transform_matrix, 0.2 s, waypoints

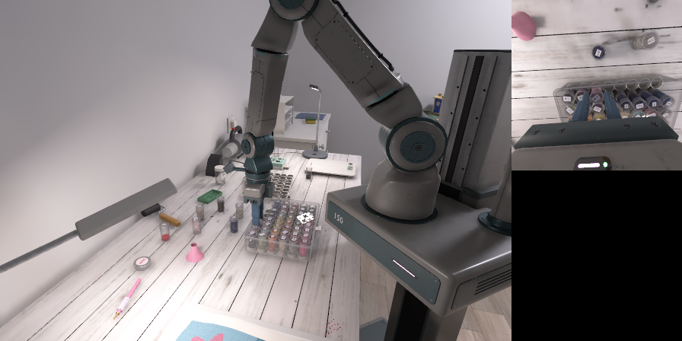R 308 -252 817, -1 0 -100, -63 -78 1, 26. Base. Camera 612 454 1276, -36 -85 -37, -92 39 0
matrix: 0.777 -0.629 -0.006 0.308 -0.629 -0.777 -0.004 -0.252 -0.002 0.007 -1.000 0.817; gripper: 0.026
base: 0.000 0.000 0.000

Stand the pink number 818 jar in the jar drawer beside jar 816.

matrix: 0.777 -0.629 -0.006 0.308 -0.629 -0.777 -0.004 -0.252 -0.002 0.006 -1.000 0.818; gripper: 0.041
